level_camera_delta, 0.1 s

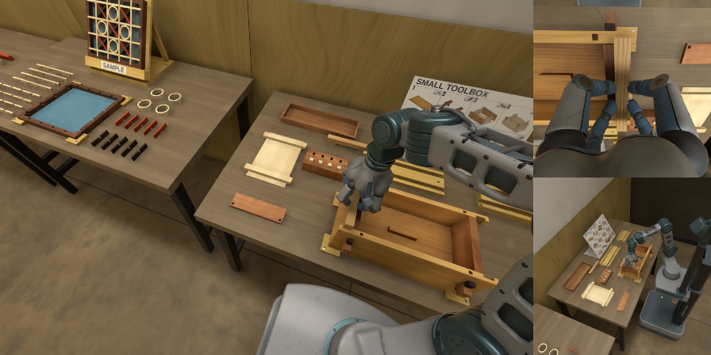R 250 574 344, -1 100 0, -40 -1 92, 29, tips 0 -24 155, 24 0 156, 0 24 156, -24 0 156. Base. Head 22 54. Camera 1543, 0 81 59, 100 0 0

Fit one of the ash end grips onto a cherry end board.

R500505500500500500486t500522488i466499479m500464476r535499478 B500500500
